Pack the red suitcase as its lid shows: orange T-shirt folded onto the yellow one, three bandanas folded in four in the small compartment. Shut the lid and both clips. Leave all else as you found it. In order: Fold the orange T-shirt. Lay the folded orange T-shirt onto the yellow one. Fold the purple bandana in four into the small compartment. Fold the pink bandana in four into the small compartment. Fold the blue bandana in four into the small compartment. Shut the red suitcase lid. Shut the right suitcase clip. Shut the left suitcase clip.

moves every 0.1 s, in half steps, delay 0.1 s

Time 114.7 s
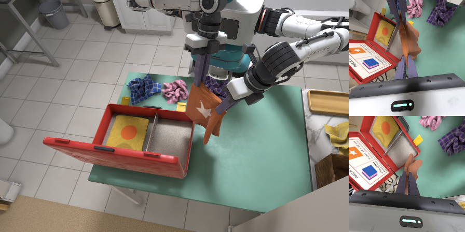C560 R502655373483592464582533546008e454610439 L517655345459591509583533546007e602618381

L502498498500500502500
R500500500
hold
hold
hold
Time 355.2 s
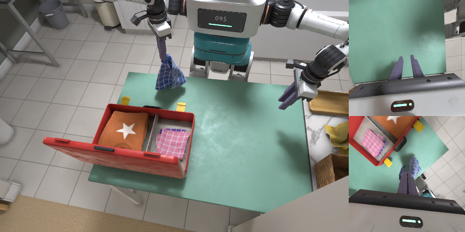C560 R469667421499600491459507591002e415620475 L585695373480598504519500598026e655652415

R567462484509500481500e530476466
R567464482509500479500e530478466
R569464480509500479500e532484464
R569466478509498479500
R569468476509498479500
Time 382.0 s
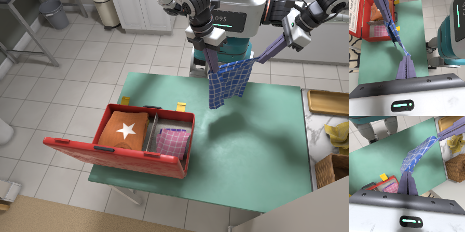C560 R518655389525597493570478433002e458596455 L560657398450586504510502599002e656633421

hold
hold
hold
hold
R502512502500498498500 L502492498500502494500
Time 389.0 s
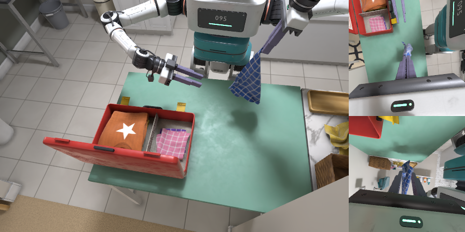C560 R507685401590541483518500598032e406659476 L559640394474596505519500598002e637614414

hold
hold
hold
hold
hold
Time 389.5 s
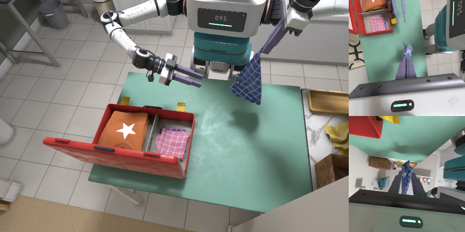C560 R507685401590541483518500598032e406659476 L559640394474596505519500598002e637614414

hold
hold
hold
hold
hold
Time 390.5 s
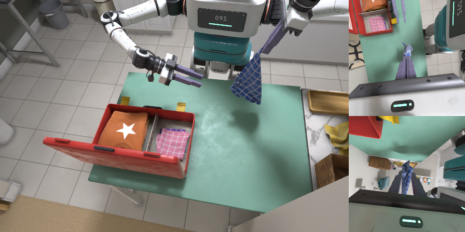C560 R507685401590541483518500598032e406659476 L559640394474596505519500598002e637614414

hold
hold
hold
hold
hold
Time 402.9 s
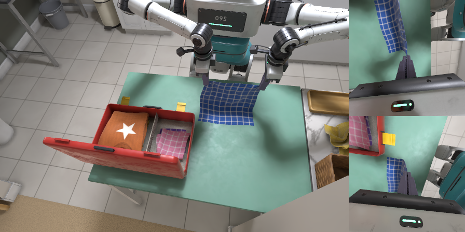C560 R512695406509600504519494598002e444615443 L570695395498600506519494598002e644631409

R508528536506500500500 L506528536506500500500
R508528536506500500500 L506528536506500500500
R508526534506500498500e500502500 L508526534506500500500
R506524532506500498500 L506524532506500500500e506504506
R506522530504500500500 L506522530
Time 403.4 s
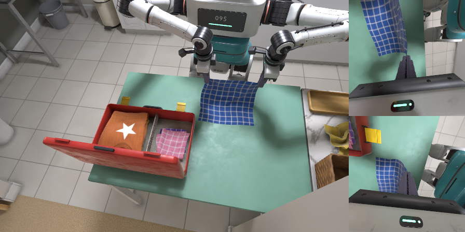C560 R514702416510599509519489598002e443617443 L572702405499599511518489598002e647635410

R504520526504500500500 L506520526504500498500
R503516522 L503516522
R503510512 L503510514
R500502504502500500500 L502502504502500500500
R500500500 L500500500
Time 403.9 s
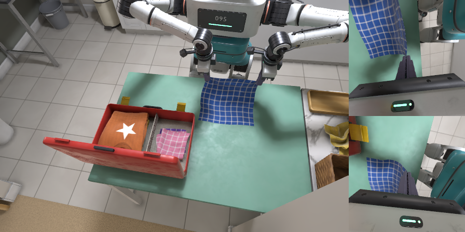C560 R515707422511599512519487597002e442618443 L573707411500599514518486597002e648636411

R500500500
hold
hold
hold
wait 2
R497496488 L497498490
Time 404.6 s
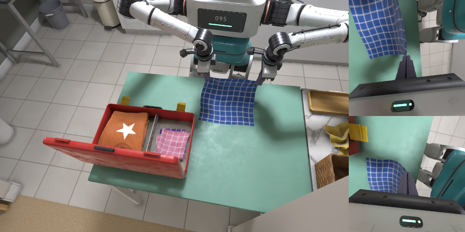C560 R515707422511599512518486597002e442618443 L573707411499599515518486597002e648636411

R495494478 L495494478
R492494472 L492494470
R492496470 L490496471
R490496469500500502500 L490496469
R490498467 L490498467
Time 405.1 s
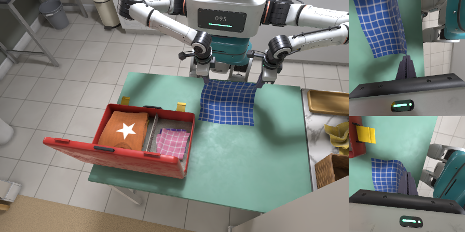C560 R514706417511599513519486597002e442619442 L572706406500599515518485597002e646635409

R492500464502500502500 L490500465502500500500
R490502463 L490502463
R490508461502500500500 L490508461502500500500e483494487
R490514461504500500500 L490514461504500500500
R492520460504500500500 L490518461506500500500
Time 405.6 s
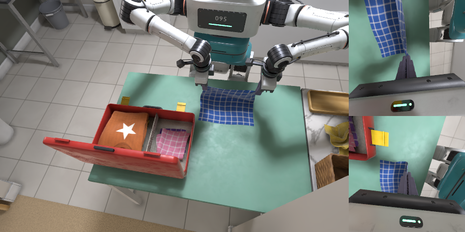C560 R511706407510598514518484597002e444623438 L569706396500599517518484597002e641634405

R492522462504500502500 L492522462506500500500
R492524464506500502500 L492524464506500500500
R492526466506500502500 L492526466506500498500
R492528466506500502500 L492528468506500498500
R492530470506500502500 L492530470508502498500
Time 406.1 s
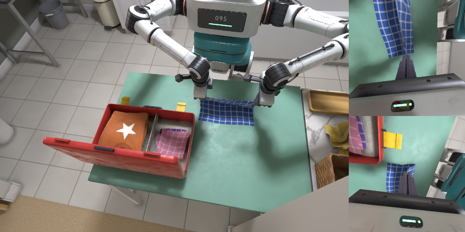C560 R509712397509598520518479596002e449630433 L567712386501597523518477596002e635637400

R494532472506500502500 L492532472508502498500
R494532474506498502500 L493532476506500498500
R495532478506498502500 L495532478506500498500e471510484
R497532482504500502500 L497532482508500496500
R497530484504500502500 L497530484508500496500
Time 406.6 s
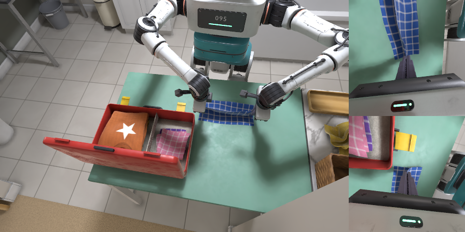C560 R507721390507596527518473595002e455638427 L565721379503595530518470594002e627641394

R497528488506500502500 L497528486506500498500
R497528490506500502500 L497526490506500498500
R498524492504500500500 L498524492504502498500
R500514496 L500516496502502498500
hold
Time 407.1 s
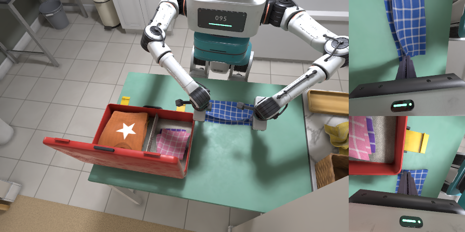C560 R507729386506595531518468593002e460645425 L564729375506593536518463591002e620645391

hold
hold
hold
hold
R500502498502500500510 L500500498502500500510
R500504494502500500520 L498502496502500500520
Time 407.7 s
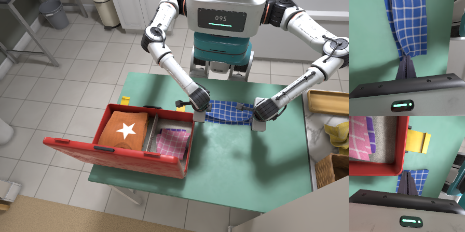C560 R507729386506595531518468593002e460646424 L564729375507593536518463591002e620646391

R502504494 L498502494
R502502494500500500528 L498502494500500500528
R502502494 L498500494
R500500494 L498500494
R500500494 L500500494
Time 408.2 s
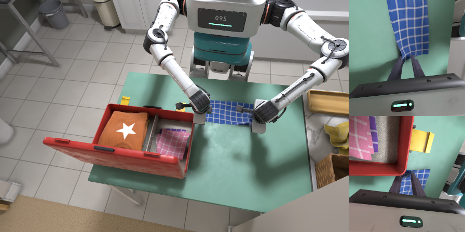C560 R507730384507595532518467593030e462647424 L564730374507593537518463591030e618646390

R502500494 L500500496
L500500496
hold
hold
hold
R501470492494500502500 L498492496
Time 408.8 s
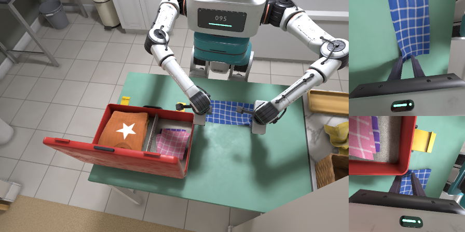C560 R507730384507595532518467593030e463648423 L564730373507593537518463591030e618646390

R503444484490498503500e500456508 L497484490
R505442486488494501500e500452508 L499478488
R509456491490490499500 L499478488
R512466497492484497500 L499476488
R514474501494476494500 L499476490e496484502
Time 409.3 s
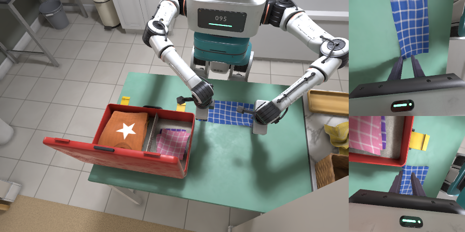C560 R508719381505597524514475596030e463639425 L563726370507593537518463591030e617645390

R516476505494472494500 L501476490
R516476507492470493500 L501476492
R519480509492470493500 L502476498496500502500
R521482511494470492504 L504476500492498506500
R521482511492468493500 L508476500492498506500
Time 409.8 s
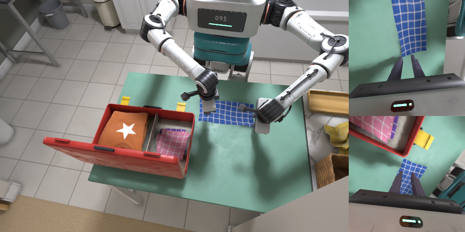C560 R513712382505598518488482598030e461634427 L563719368506593536518464592030e617642390

R523484511492468493507 L510476499492498506500
R523488513492468493500 L510474497490500507500
R523492513492466493504 L512474497491500509500
R523494513492466493500 L516476499493498508500
R523496511494466492503 L518476501492498506500
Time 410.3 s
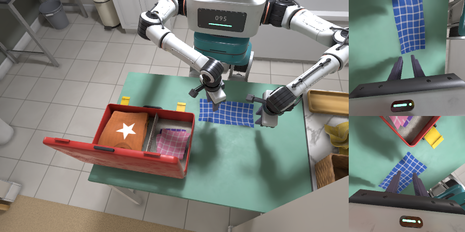C560 R519708385507599512457492590041e459632428 L566712368499596527519473594030e626639395

R522498507492466495500 L518476501492498506500e533484522
R520502505492466499504 L520476501490500507500e536488524
R522504507492466500500 L522478503490500507500
R522504505494466498503 L524478502493498508500
R520506505494468498500 L526480504492498506500
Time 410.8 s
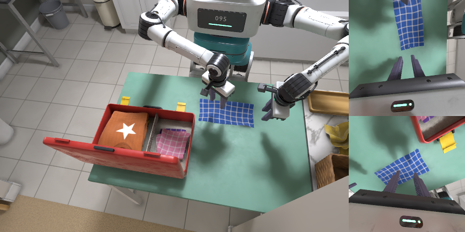C560 R525708388508599507430500572048e460633428 L571706368493598519519483597030e636637401

R520508505492468500504 L526480504492500506500
R520510505492468500500e512498497 L526480506492500506500
R518510503494470498503e510500497 L528480506492498506500
R518512503494470498500 L529484508494498506500
R518514503494472498504 L529484508494500504500
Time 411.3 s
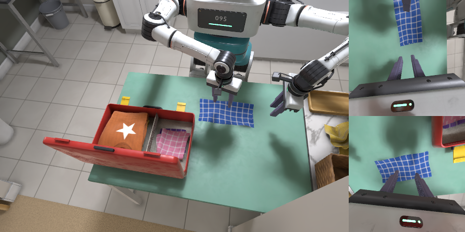C560 R530710389507600503412505547058e463633427 L579700370486598511519492598030e647638409

R518514501494474500500 L527486508494500504500
R516514501494476500503 L527486510494500504500
R514514501494476500500 L527488510494500504500
R512514501496480498500 L523490509494498504500
R508508500498488498500 L514494507
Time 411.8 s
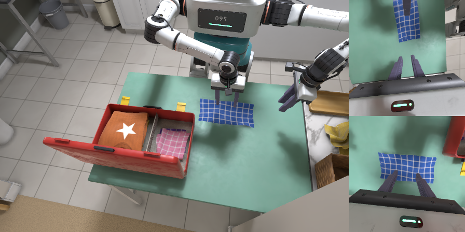C560 R535714389507600499403507524065e465635426 L586696372481598505519499598030e655642417

hold
R500500500
hold
R500502500
R500514500500500502500
R500526500500500504500
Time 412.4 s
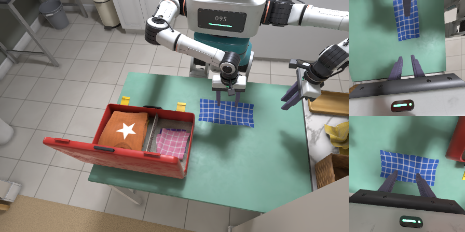C560 R536716389508600498402508519065e465636425 L588695373480598504518500598030e657643419

R500536498500500506500
R498540498500500506500
R500542500502500506500
R500540498
R500536498500500504500
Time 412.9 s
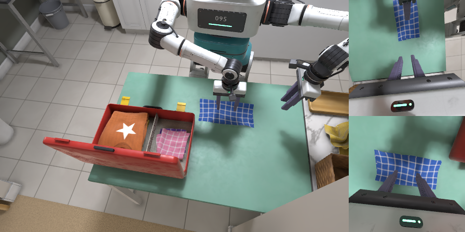C560 R536725389503600499402503519065e469641424 L588695373480598504518500598030e657643419

R500530498500500504500
R500518500500500504500
hold
R500500500
hold
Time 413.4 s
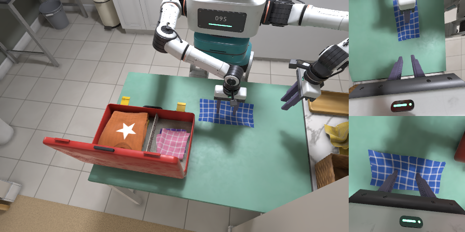C560 R536731389500600500402500518065e472644423 L588695373480598504518500598030e657643419

hold
R500502500
R500504500
R500506500
R500506500
R500506500
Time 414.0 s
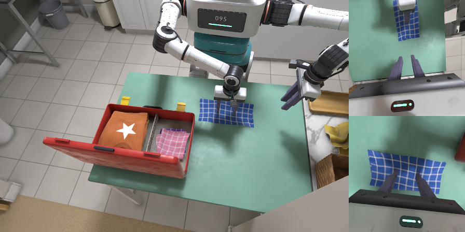C560 R536732389500600500402500518065e472645423 L588695373480598504518500598030e657643419

R500506500
R500508500
R500506500500500500494
hold
hold
hold
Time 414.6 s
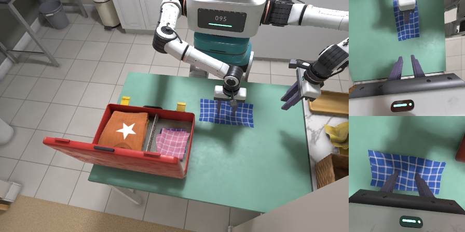C560 R536732389500600500402500519059e472645423 L588695373480598504518500598030e657643419

R500506500500500500496
hold
R498506502500500500494
hold
R500506500502500500496
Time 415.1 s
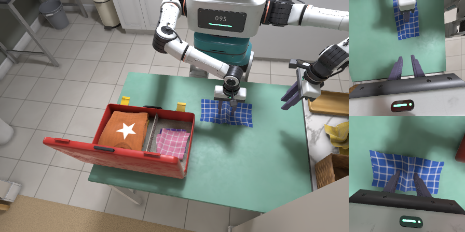C560 R536732389500600499402500519050e472645423 L588695373480598504518500598030e657643419

hold
R500506500500500500495
hold
R498506502500500500495
hold
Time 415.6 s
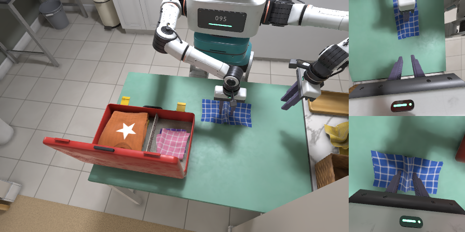C560 R536732389500600500402500519036e472645423 L588695373480598504518500598030e657643419

R500508500500500500495
hold
R500506502500500500495
hold
R500508502500500500495
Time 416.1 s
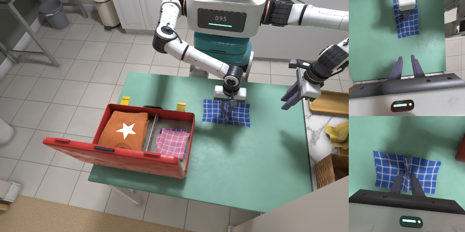C560 R536732389500600499402500519027e472645423 L588695373480598504518500598030e657643419

hold
R500508500502500500495
hold
R498508502500500500495
hold
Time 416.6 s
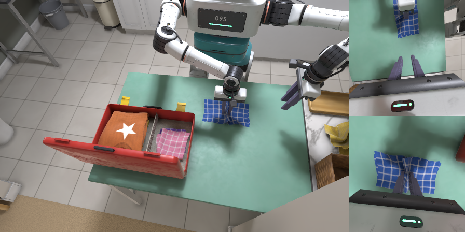C560 R536732389500600500402500519014e472645423 L588695373480598504518500598030e657643419

R498508502500500502496
hold
hold
R498506502
R498506502502500500495
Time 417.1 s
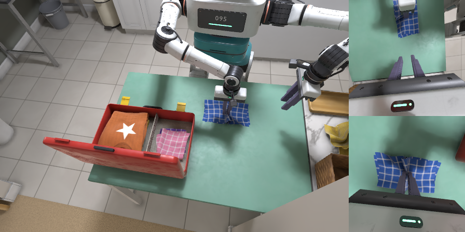C560 R536732389500600499402500519010e472645423 L588695373480598504518500598030e657643419

R498506502502500500495
hold
R498508500
hold
hold
hold
hold
hold
hold
R498506500
hold
hold
hold
R498508500
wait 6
R498506500
hold
hold
R498508500
hold
hold
hold
hold
hold
R498506500
hold
hold
R498508500
hold
hold
hold
hold
R498506500
hold
hold
R498508500
hold
hold
hold
hold
hold
R498506500
hold
hold
R498508500
hold
hold
hold
R498496502
R498486502
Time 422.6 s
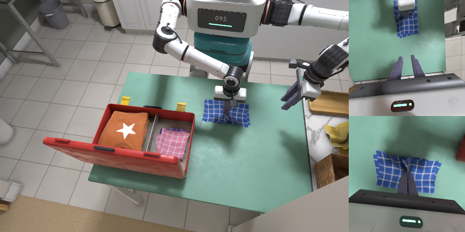C560 R536732389500600500402500519003e472645423 L588695373480598504518500598030e657643419

R500476500
R500472500
R500470500
R500468500
R500466500
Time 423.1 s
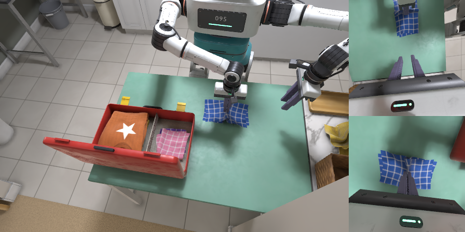C560 R536726389500600500402500519003e471642423 L588695373480598504518500598030e657643419

R498464500
R498464500500498500500
R498464500
R498464500
R498464500500500498500
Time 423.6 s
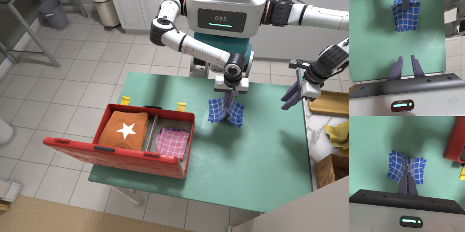C560 R535716389500600500402500518003e470637424 L588695373480598504518500598030e657643419

R498464500
R496466500
R496466498500500498500
R496466498
R496470500
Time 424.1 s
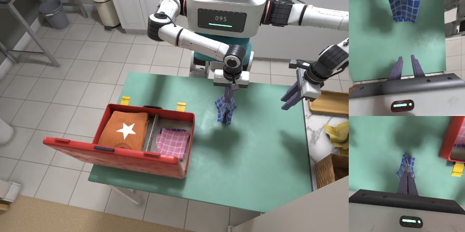C560 R534706389502600500402502518003e468633426 L588695373480598504518500598030e657643419

R496472498500500498500
R496474498
R496476500
R498486500
hold
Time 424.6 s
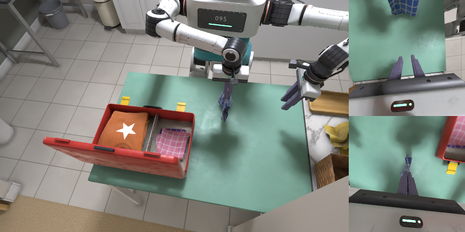C560 R533699389503600500402503518003e467630427 L588695373480598504518500598030e657643419

hold
hold
hold
hold
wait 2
R494484494498508498500
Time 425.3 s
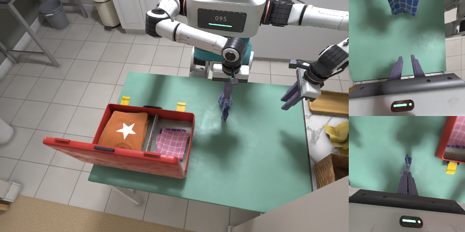C560 R533699389503600500402503518003e467630427 L588695373480598504518500598030e657643419

R485466491496516498500e487474513
R479458487494520498500
R477458487494520498500 L500500500
R477458485496522498500
R475460486496524498500
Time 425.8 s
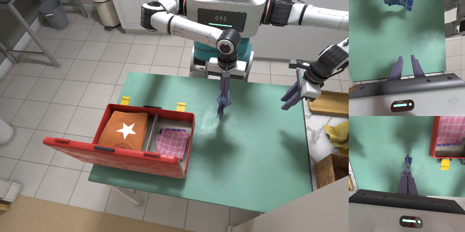C560 R529690386504600495406506533003e463624430 L588695373480598504518500598030e657643419

R471466484494524498500
R469472482494526498500
R467480478492526499500
R465488478492526499500
R461490478490526497500
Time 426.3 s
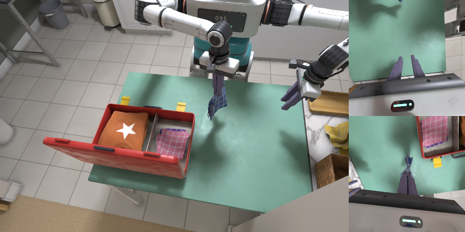C560 R521682381504599488416510554003e459620433 L588695373480598504518500598030e657643419

R458490477490528497500
R456490475490528497500
R456494475490528497500
R452494473490528497500
R450492471488528497500
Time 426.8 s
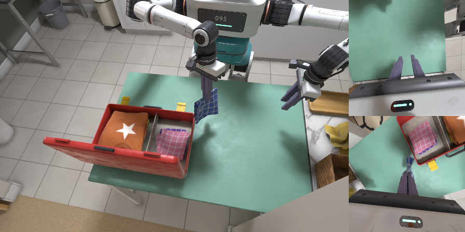C560 R509680374503597477434519573003e451618437 L588695373480598504518500598030e657643419

R450494471488528495500e473492520
R452496471490530495500
R452496471490530497500
R452498469488528497500
R454498469488528497500
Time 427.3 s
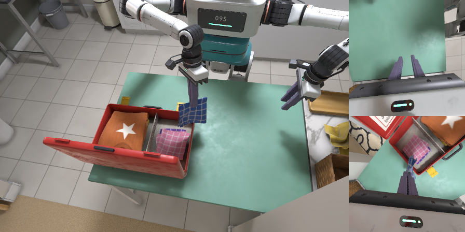C560 R496678366499594467457529585003e445617442 L588695373480598504518500598030e657643419

R454498469488528495500
R456500469488526495500
R456504469488526493500
R456508469486524493500
R456510469486522493500
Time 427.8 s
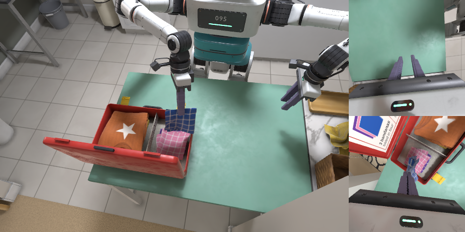C560 R483679357495590457481541589003e440618444 L588695373480598504518500598030e657643419

R460512468486522493500
R464514468486522493500
R468518468486522493500
R472520470488520493500e498506498
R478524471488518495500
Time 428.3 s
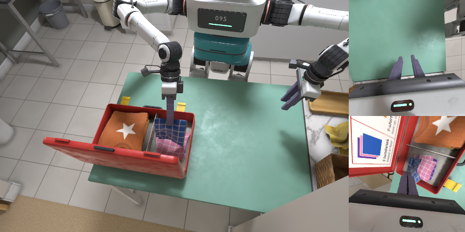C560 R473683348491585447503553585003e436622445 L588695373480598504518500598030e657643419

R484528471488514495500
R488540473488510495500
R488544475488510497500
R495530486492506499500
hold
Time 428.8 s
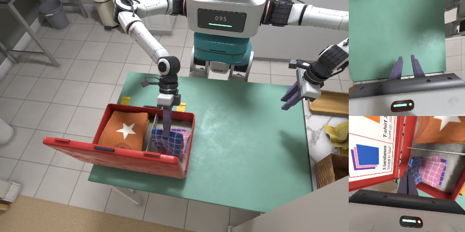C560 R469692341488579440515561578003e435626443 L588695373480598504518500598030e657643419

R500500500
hold
hold
hold
hold
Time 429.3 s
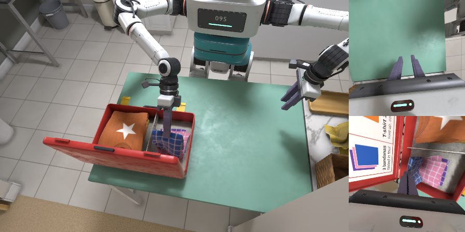C560 R469693341488579439515562577003e435626443 L588695373480598504518500598030e657643419

hold
hold
hold
hold
hold
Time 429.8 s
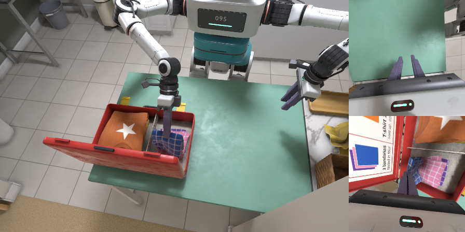C560 R469693341488579439515562577003e435626443 L588695373480598504518500598030e657643419

hold
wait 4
R497502486
R494506472498500500500
R496510472496500500500
R497510480
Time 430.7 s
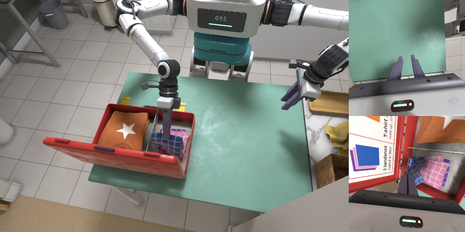C560 R469693338488578439515562577003e436628441 L588695373480598504518500598030e657643419

R497512488
R500516496498498500500
R500518506
R501520516498500500500
R503520520
